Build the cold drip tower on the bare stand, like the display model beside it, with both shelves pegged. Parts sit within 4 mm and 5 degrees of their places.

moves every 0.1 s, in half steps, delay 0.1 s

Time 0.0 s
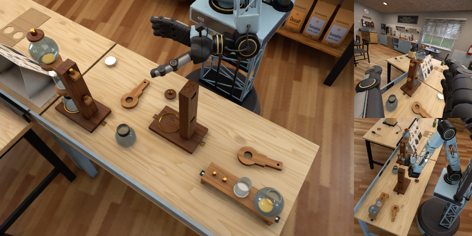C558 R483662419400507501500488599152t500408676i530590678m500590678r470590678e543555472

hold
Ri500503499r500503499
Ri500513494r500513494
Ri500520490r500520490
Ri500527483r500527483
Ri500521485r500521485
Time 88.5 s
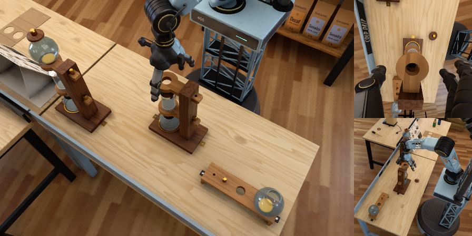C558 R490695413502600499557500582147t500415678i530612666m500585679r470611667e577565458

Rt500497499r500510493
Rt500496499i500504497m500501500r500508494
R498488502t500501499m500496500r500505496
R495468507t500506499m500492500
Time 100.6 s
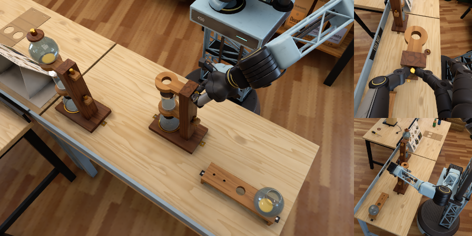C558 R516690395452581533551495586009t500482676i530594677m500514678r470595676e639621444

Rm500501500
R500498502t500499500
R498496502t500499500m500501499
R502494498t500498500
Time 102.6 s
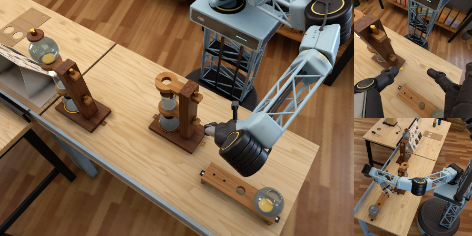C558 R541699365510574566599497488073t500451676i530625657m500547678r470625657e601632412

R521518464502558498500e411452491
R521520464502558496500e421464494
R521520466502558496500e427466497
R521520466502560496500e432460503
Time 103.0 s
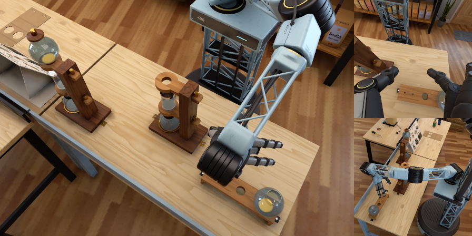C558 R546703357537572559586498449073t500451676i530625657m500547678r470625657e583622409

R521520468502560496500e436456508
R521520466502558496500e441452514
R523522466500558496500e453454517
R525522467499560494500
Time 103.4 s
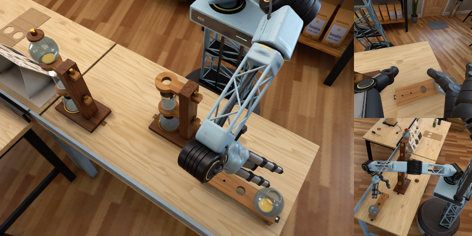C558 R551708350559569541558498419073t500451676i530625657m500547678r470625657e570614410

R525522467499560494500
R527522465500558496500
R527522465500558496500
R527522467500558496500
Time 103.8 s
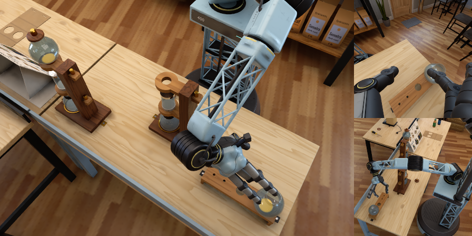C558 R557712342573567514521498402073t500451676i530625657m500547678r470625657e568609412

R529524465499558494500
R533524463497558494500
R532526461498558496500
R532526461498556496500
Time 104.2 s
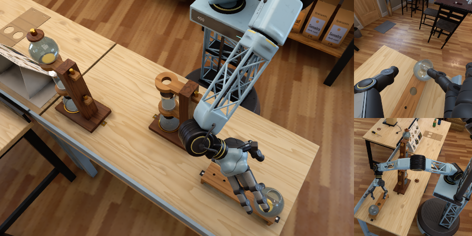C558 R563717334575564483480499402073t500451676i530625657m500547678r470625657e572604416

R531524463498552496500
R527522469498546498500e542488518
R524518474498534500500
R518514478498524500500
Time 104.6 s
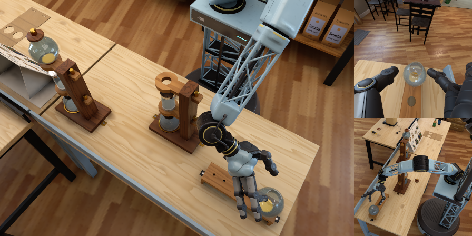C558 R569722325566562457446499416073t500451676i530625657m500547678r470625657e579601420

R509508487
R502504498
hold
R500500500500502500500
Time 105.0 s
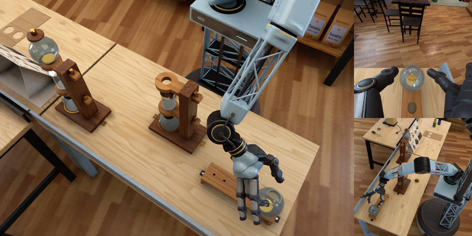C558 R572724322561561450438498422073t500451676i530625657m500547678r470625657e582600421

hold
hold
hold
R505512493t500502500m500498500
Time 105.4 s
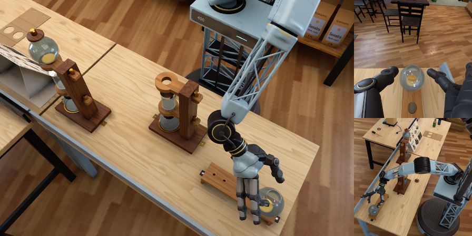C558 R572724322561561449437498422073t500451676i530625657m500547678r470625657e582600421

R511526487498498500500t500505500m500495500
R511538485
R507540489t500502500i500499501
R506532495t500505499i500496504m500492499r500496503e507526485
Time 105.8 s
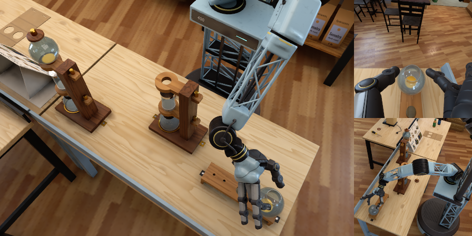C558 R574730320561561450438498422065t500454676i530625657m500543678r470625657e582604418

R502526500t500501500i500500501m500498500r500500499e507522489
R500514500t500501500i500501499m500501500r500501499
hold
Ri500502498
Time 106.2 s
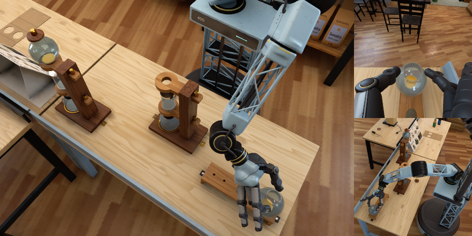C558 R574734319561561449438498422061t500456676i530623659m500541678r470624657e583609416

R500500502
Rt500502500i500503498m500498500
Rt500505500m500495500
hold
Rt500505500m500495500
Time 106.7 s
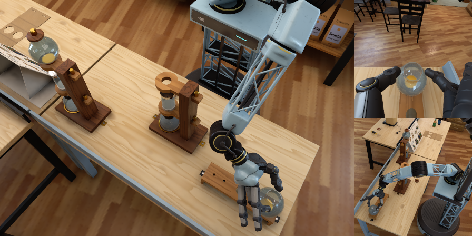C558 R574734319561561449438498422059t500458676i530624658m500540678r470624657e583608416

Rt500505500m500495500
Rt500505500m500495500
Rt500505500m500495500
Rt500501500m500499500
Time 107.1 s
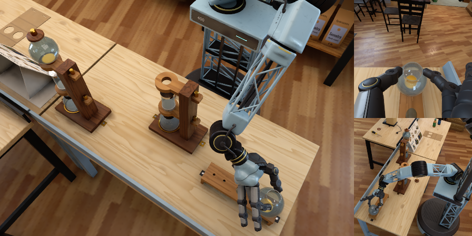C558 R574734319561561449438498422048t500463676i530624657m500534678r470624657e583608416

Rt500506498i500497502m500490497r500497502
Rt500513497i500493506m500480494r500493506
Rt500518495i500492506m500473491r500492506
Ri500492506r500492506
Rt500518495i500492506m500473491r500492506
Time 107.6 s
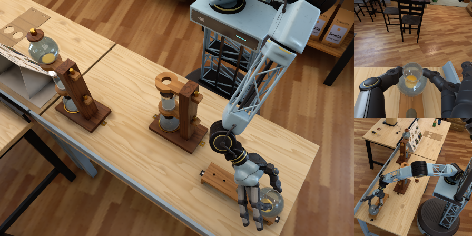C558 R574735319561561449438498422044t500465676i530617663m500532678r470617663e583609416

Ri500492505r500492505
Ri500492505r500492505
R498496500i500492505r500492505
R498478500i500493504r500493504
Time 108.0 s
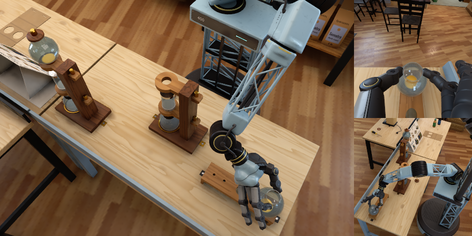C558 R574735319561561449438498422043t500465676i530608669m500532678r470608669e583609416

R500458500i500492504r500492504
R500444502i500493504r500493504
R498440504
R489438513500502500500i500495503r500495503e501458530
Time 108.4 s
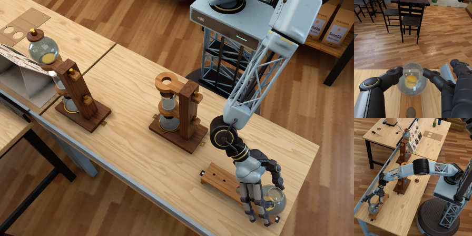C558 R574726319561561449437498422043t500465676i530599674m500532678r470599674e583604419

R476434526e499452534
R460430542500508500500e492440543
R447426555500512500500e485430554
R444428566500514500500e484428560
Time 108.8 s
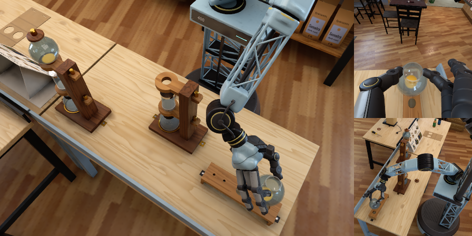C558 R568712326559561447434498425043t500465676i530595676m500532678r470595676e582593426

R444428566500514500500e482430564
R444430564502516500500e482432568
R442430564502518500500e481432572
R444428566500518500500e477432579
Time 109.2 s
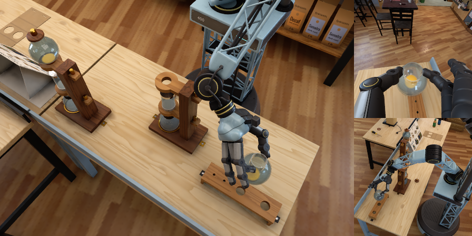C558 R556698339552561440426498433043t500465676i530595676m500532678r470595676e579578440

R444428566500516500500e476436583
R442430564502516500500
R442430564502518500500
R442430566500518500500
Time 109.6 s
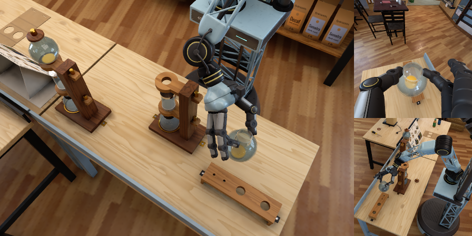C558 R544683353544561434418498443043t500465676i530595676m500532678r470595676e574564457

R444430566500518500500
R446434562500516500500e462452606
R449438557502514502500
R453442555502512502500
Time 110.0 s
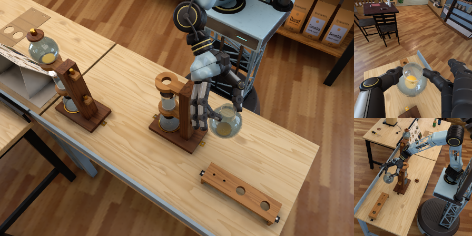C558 R532669366535561429411498454043t500465676i530595676m500532678r470595676e565552479

R453444551500510500500
R453448551500510500500
R451450553
R447448559
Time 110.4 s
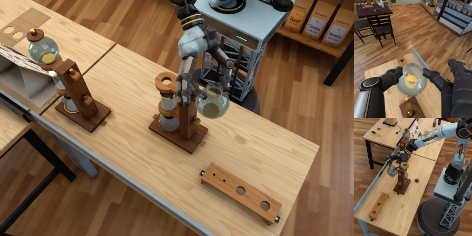C558 R523658377529561426408498461043t500465676i530595676m500532678r470595676e553546502

R440452566500502500500
R434456571e436506609
R431466577e451510593
R427478579e469510573
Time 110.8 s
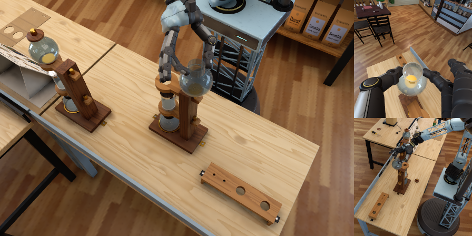C558 R510649391529560426407498462043t500465676i530595676m500532678r470595676e539546526

R427496577e485508548
R427514577e492504525
R432524571e509498491
R443528560e530490455
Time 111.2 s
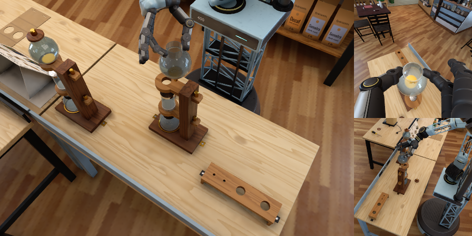C558 R494649407529560426407498462043t500465676i530595676m500532678r470595676e534547538

R462530542e541488426
R478532524e536490416
R487524511e522496436
R494512503
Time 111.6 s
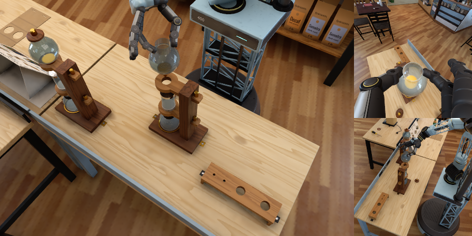C558 R487655415529560426407498462043t500465676i530595676m500532678r470595676e541546526

hold
hold
hold
hold
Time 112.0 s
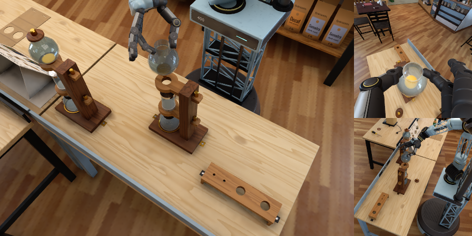C558 R487656415529561426407498462043t500465676i530595676m500532678r470595676e542545522

R502502498
R504506496
R506510495
R506510495
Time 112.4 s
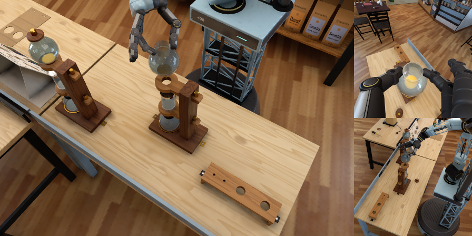C558 R487657415529561426407498462043t500465676i530595676m500532678r470595676e542545520

R504508498
R502508498
R500510500
R500512500
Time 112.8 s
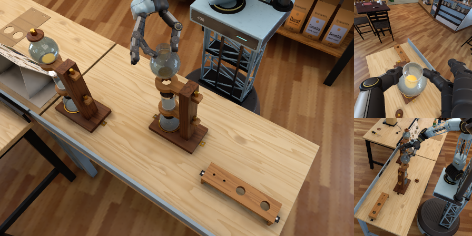C558 R488659414529561426407498462043t500465676i530595676m500532678r470595676e544545516

R500512500
R502510500
R500510500
R500510502
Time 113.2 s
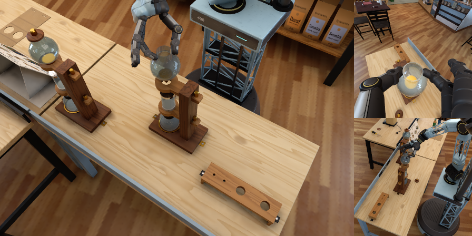C558 R488661414529561426407498462043t500465676i530595676m500532678r470595676e546546509

R500512500
R500510500
R500510500
R500510500
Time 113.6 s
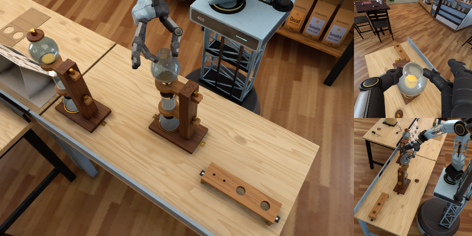C558 R488664414529561426407498462043t500465676i530595676m500532678r470595676e547546503

R500510502
R502510500
R502510502e505504473
R500510502e505506471
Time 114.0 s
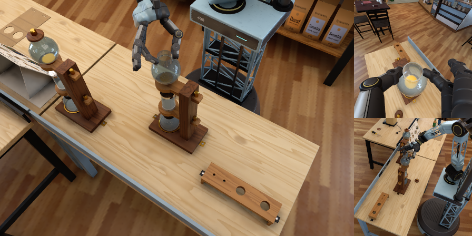C558 R488666414529561426407498462043t500465676i530595676m500532678r470595676e548547499

R500512500
R500510500
R500510500
R500510500
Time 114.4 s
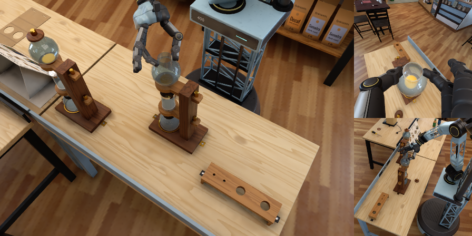C558 R488669414529561426407498462043t500465676i530595676m500532678r470595676e549548493

R500510500
R500498500
hold
hold
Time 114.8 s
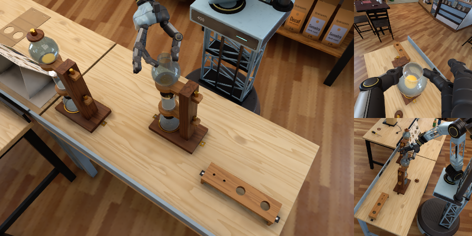C558 R488669414529561426407498462043t500465675i530595676m500532678r470595676e549548492

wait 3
Rt500510498m500483496
R500498500t500502500m500497500
Rt500499500m500501500
R500496500
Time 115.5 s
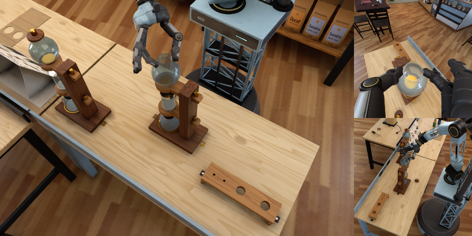C558 R488669414529561426407498462045t500465676i530595676m500533678r470595676e549548492

Rt500499499m500500499
R500492502t500499500
R497484512t500496500m500503500
R491474527t500492500i500513493m500509500r500514493
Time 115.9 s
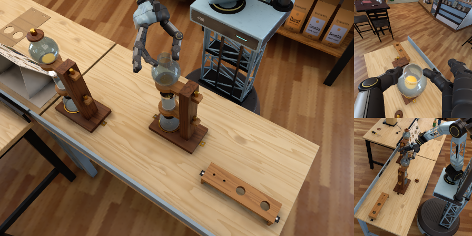C558 R488668414529561426407498462048t500463675i530595676m500534678r470595676e549548494

R479484554502498500500t500492500i500519489r500519489
R471502571504496502500i500520488r500518489
R476528565i500517488r500515489
R485546552504496502500i500511491r500512491
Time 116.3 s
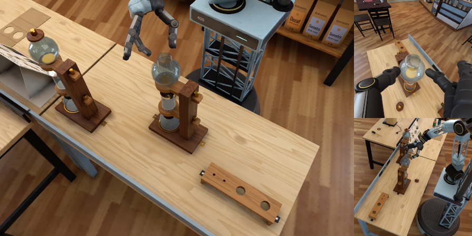C558 R483666426529562427408498461064t500456675i530615665m500543678r470614666e546546503

R490560541504496500500i500507494r500508493
R493570535506494499500r500504496
R497582534506494501500r500501499
R501590532506494501500i500501499r500503497e449548390
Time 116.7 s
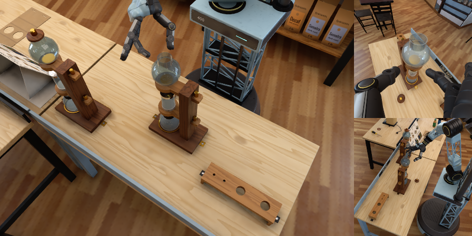C558 R482679435531564430409498458065t500455675i530624657m500543678r470620661e542551483

R503596530506494501500r500503497e441556393
R503600528506494501500r500505496e436560402
R505600530506492503500r500503497e431564412
R505600530508492503500e430566420
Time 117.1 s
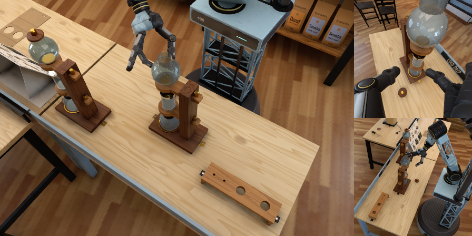C558 R482699441533567434411499454065t500455675i530624657m500543678r470621660e530562461

R507600529508494501500r500505496e431572426
R507600529506494501500r500505496e431576432
R505598530506494503500e430580440
R505598530506494503500e430582444
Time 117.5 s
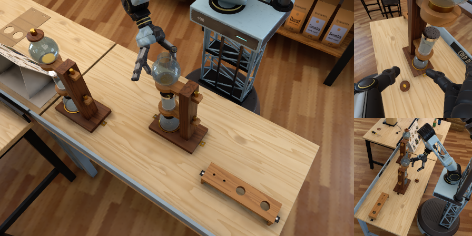C558 R484721447536570438414500449065t500455675i530625657m500543678r470623659e514578445

R507600527506496503500e433588450
R507600527504496502500e430592459
R507596529504498502500e432594464
R505586528e439588474
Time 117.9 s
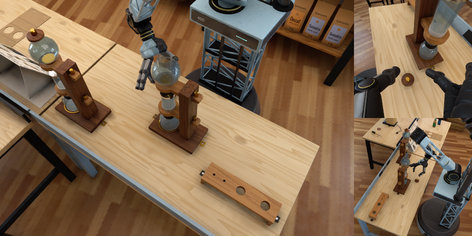C558 R485742453537573442416500446065t500455675i530625657m500543678r470624657e499597435

R506576524e446578481
R506560518e459562488
R503544514e469546493
R501524508e485526495
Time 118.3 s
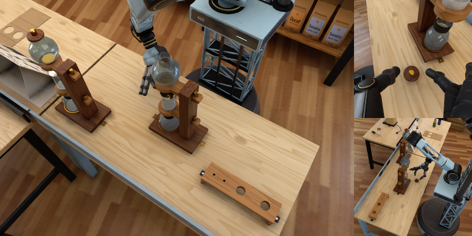C558 R486757458537573443416500446065t500455675i530625657m500543678r470624657e487614431

R500508504
hold
hold
R500500500
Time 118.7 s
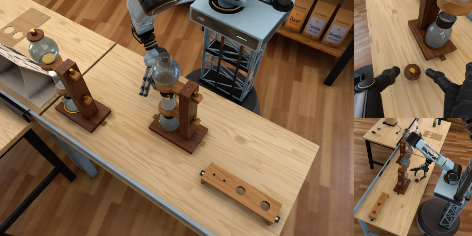C558 R486759459536573443416500447065t500455675i530625657m500543678r470624657e485617430

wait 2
R505518489t500502500m500498500
R510536481498498500500t500506500m500494500
R509542485t500509500m500491500
R503534494t500511500m500489500
